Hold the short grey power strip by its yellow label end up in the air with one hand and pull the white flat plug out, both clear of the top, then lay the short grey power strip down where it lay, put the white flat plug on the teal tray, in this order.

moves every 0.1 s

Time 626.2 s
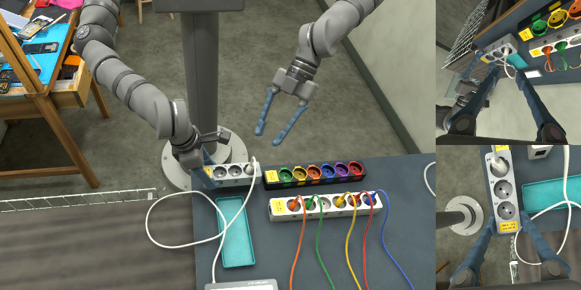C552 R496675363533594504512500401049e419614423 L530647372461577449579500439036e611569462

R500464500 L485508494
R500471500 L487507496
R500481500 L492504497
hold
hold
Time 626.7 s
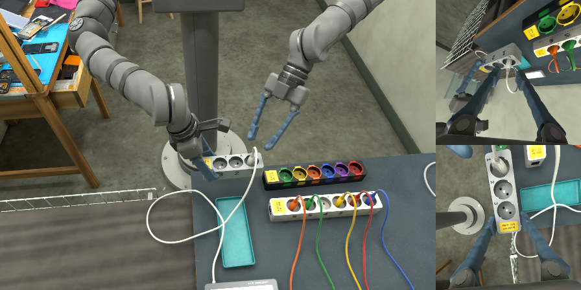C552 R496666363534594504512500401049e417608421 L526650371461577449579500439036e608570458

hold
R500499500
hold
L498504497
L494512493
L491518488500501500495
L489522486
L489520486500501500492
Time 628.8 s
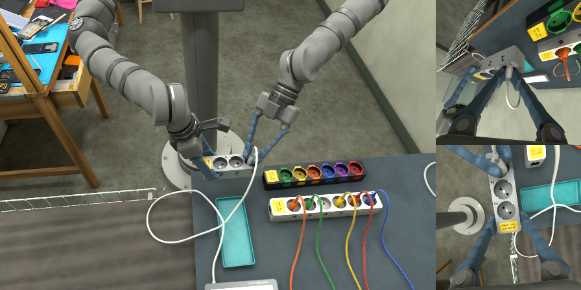C552 R496666363534594504512500401049e417608421 L521659364460577450579500438012e602576451

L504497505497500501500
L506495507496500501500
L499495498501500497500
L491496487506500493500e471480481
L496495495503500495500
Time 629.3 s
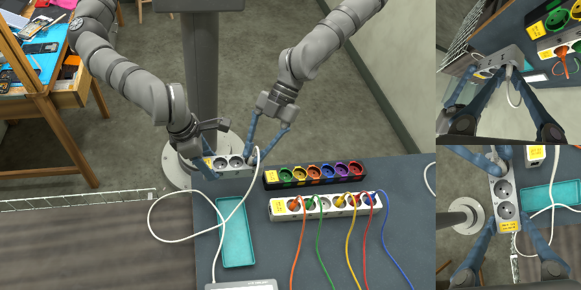C552 R496666363534594504512500401049e417608421 L521658364462577449579498438014e601574450

L505494509497500500500
L504496506499500499500
L494497492504500494500
L496496495502500496500
L504493508496500500500e507492508
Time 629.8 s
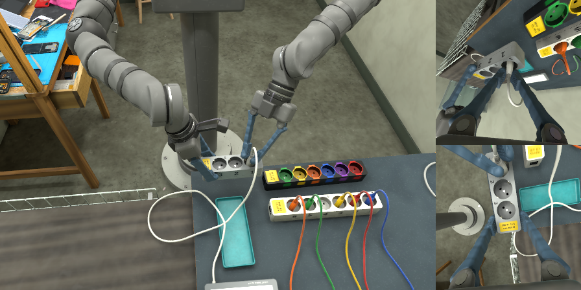C552 R496666362535594504512500401049e417608421 L520657363466580451578495438011e597569448

L503494505498500499500
L494496493504499494500
R496502498 L495496496503500496500
L504494508497500502500
L503495505497500502500e503492505
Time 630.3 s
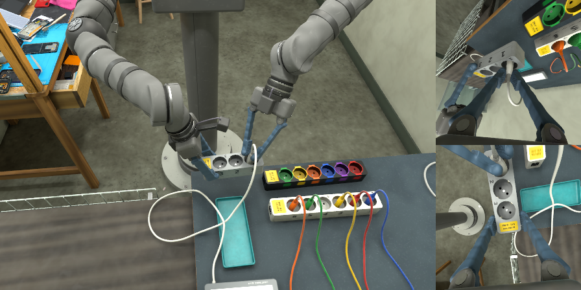C552 R496666363535593505513500401049e416608421 L521655365467580449579493439011e595565448

L495499493503500498500
L496498495502500498500
L505496507497500502500
L504496504498500501500e502492504
L495499493503500497500e481490491
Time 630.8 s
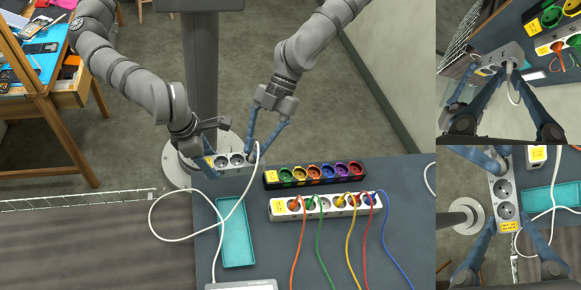C552 R497666363534594504513500401049e417608421 L522654365467579449579494439011e596563449

L496498496502500498500e492495496
L504496508496500503500e517505511
L504496505498500502500
L495499493503500498500
R497500498 L496498496502500498500
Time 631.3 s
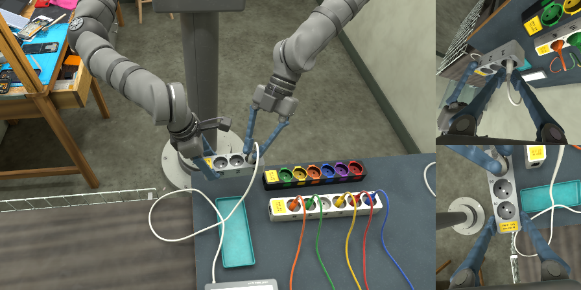C552 R496666363534594504512500401049e417608421 L520654363468581451578494438011e594561448

L505496508496500503500
L505497505498500502500e508499506
L495499493504500498500e487499492
L496499496502500498500
L504497509496500503500
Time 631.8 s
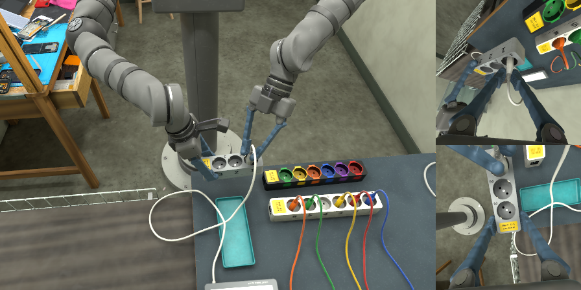C552 R496666363535594505512500401049e417608421 L519653363469582451578493438011e592560447

L505497507497500502500
L495498494503500498500e490500494
L491496491505500496500e485498490
L495491498501500499500e498498499
L502486505498500502500
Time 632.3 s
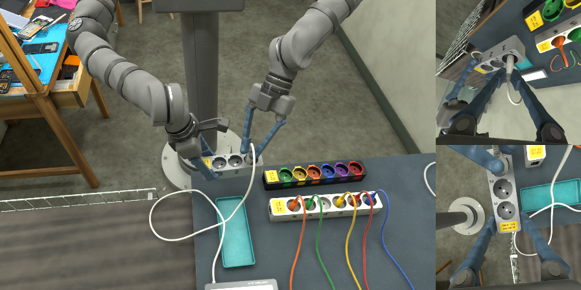C552 R496666363534594504512500401049e416608421 L519651363469582451578493438011e592559447

L503484505
L500484502
L499487501
L499492501
hold
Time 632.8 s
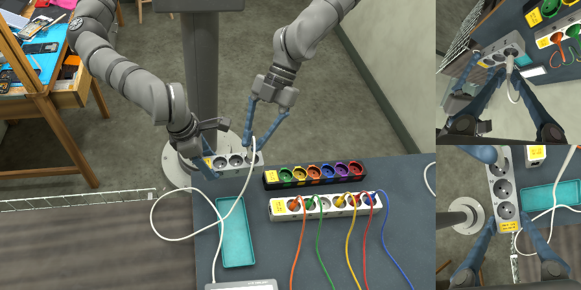C552 R496666363534594504512500401049e417608421 L520646364467580450578494438011e594557450

L500498500
hold
hold
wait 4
R500509500500500501500e504507501 L506499492501498500500
R500518500500500503500 L512499483502495500500
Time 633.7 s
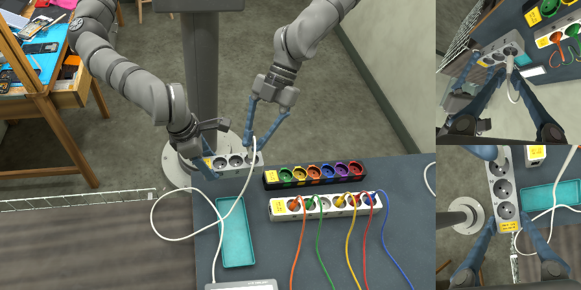C552 R496667363534594504512500401049e417608421 L520645363468581450579494439011e594557450

R500529500500500504500 L517503475503490500500
R500533500500500504500 L518507472505487499500
R499533500499500504500 L514513475505484499500
R499531500 L510516480506482499500e481508485
R499526499499500502500 L506519484506482499500e482512484
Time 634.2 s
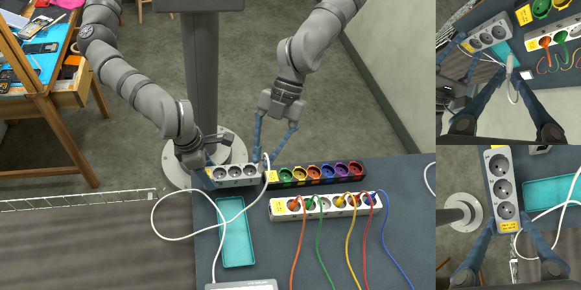C552 R496680363529596504512500401049e421613422 L526649354477584451589497454011e589559446

R500523500 L505520487506482499500e482513485
R500519500 L504518488505485499500
R500515500500500501521 L503515491504487499500
R500509500 L501509494
R500505500500500500500
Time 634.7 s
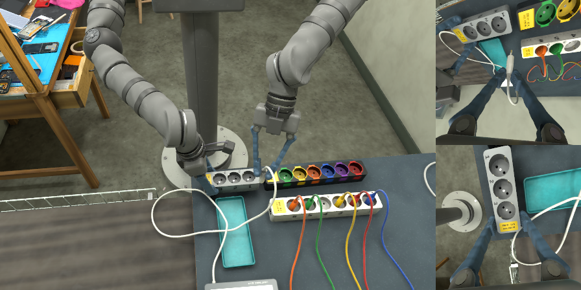C552 R496686363527596504512501401049e424616423 L527655350487587453596499471011e583563441

L500502499501498500500
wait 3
L500499500
hold
hold
R497488499500500500504
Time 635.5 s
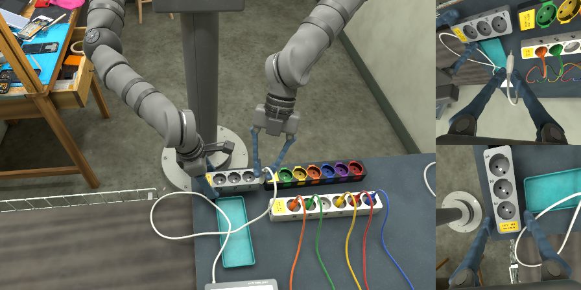C552 R496686363528596504512500401070e423616423 L527656350487588454596499472011e582564440

R492475499500500500508
R480462501
R468456505 L498502499
R455459510 L490509494501497500500
R447465514e441489507 L480519489503493500500
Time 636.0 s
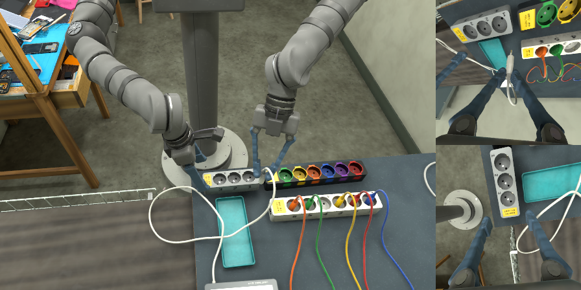C552 R488674364528596503512500401078e412611422 L527656350487588454596499473011e582564440

R442472516 L470528483504489499500
R443476517 L465534481505487499500
R448480516 L467536482504488499500
R456483514 L472536486503490499506
R465486510 L482535491502493499500
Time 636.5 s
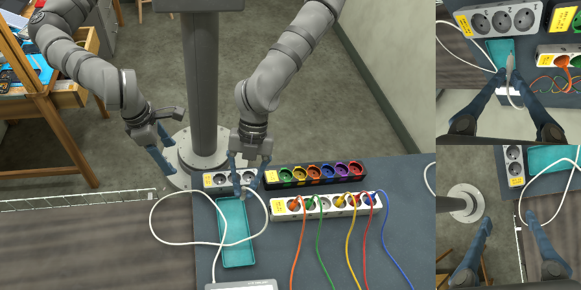C552 R466664369528596503512500401078e390608427 L515669343495591458599500487011e563574431

R473489508 L489533495501495500500
R483493505 L495528497
L498523498
L499516493500499500500
L499514488
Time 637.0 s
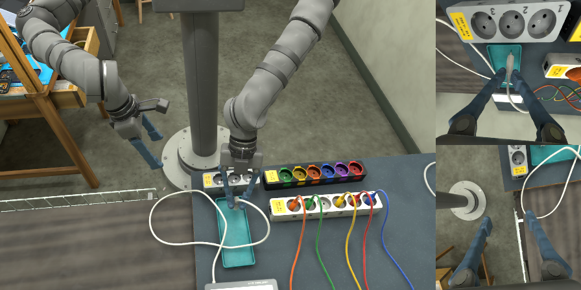C552 R459661371528596504512500401078e384606429 L512678340496591459600500492012e557582429

L499517484
L498520484
R500500500 L499521486
L498520485
L499515486
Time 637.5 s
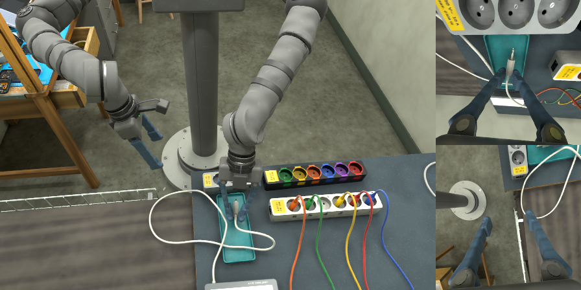C552 R459661371528596504512500401078e384606429 L512684334497592460600500492012e550591428

L499512487
L499509492
hold
hold
L500502499
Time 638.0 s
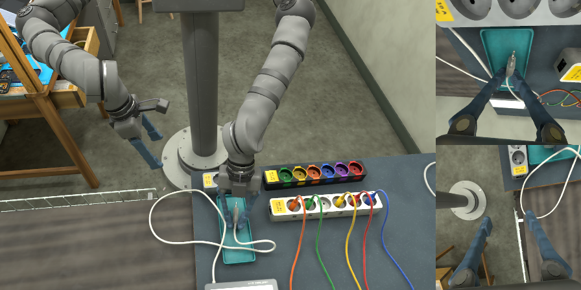C552 R459661371528596504512500401078e384606429 L512687331497591459600500492012e546596428

hold
hold
hold
L500497500500500500510
L500494500500500500534
